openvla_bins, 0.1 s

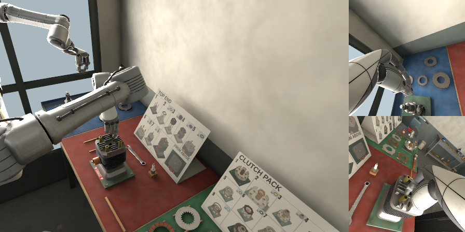R -277 75 1081, -12 81 57, 43 56 -71, 8, tips 16 33 134, 17 68 135, 7 46 78, -11 43 71. L -481 -236 1261, -11 81 58, -40 49 -77, 0, tips 19 -45 122, 20 -58 124, 7 -47 74, -11 -45 65. Base. Camera 1757, 11 -81 -58

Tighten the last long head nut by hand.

128 128 128 133 96 106 20 128 128 128 128 128 128 128 128 129 128 128 128 128 128 128 128 128 128 0 128 128 128 128 128 128 128 128 128 128 128 128 128 128 128
